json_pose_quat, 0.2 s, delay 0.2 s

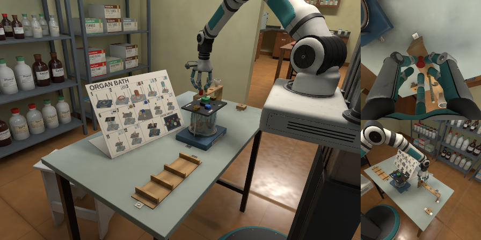R 543 -354 164, 0 0 -100, 3 -100 0, 35, tips 0 -25 147, 24 -8 147, 15 20 146, -15 21 146, -24 -8 147. Base. Camera 117 830 552, 38 -82 -43, -90 -44 5
{"arm": {"position": [0.543, -0.354, 0.164], "rotation": [0.002, -1.000, -0.014, 0.002], "gripper": 0.035, "thumb": [0.000, -0.025, 0.147], "index": [0.024, -0.008, 0.147], "middle": [0.015, 0.020, 0.146], "ring": [-0.015, 0.021, 0.146], "little": [-0.024, -0.008, 0.147]}, "base": [0.000, 0.000, 0.000]}

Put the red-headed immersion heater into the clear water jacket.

{"arm": {"position": [0.543, -0.354, 0.148], "rotation": [0.002, -1.000, -0.014, 0.001], "gripper": 0.013, "thumb": [0.000, -0.015, 0.147], "index": [0.013, -0.005, 0.147], "middle": [0.008, 0.011, 0.146], "ring": [-0.008, 0.011, 0.147], "little": [-0.014, -0.004, 0.147]}}
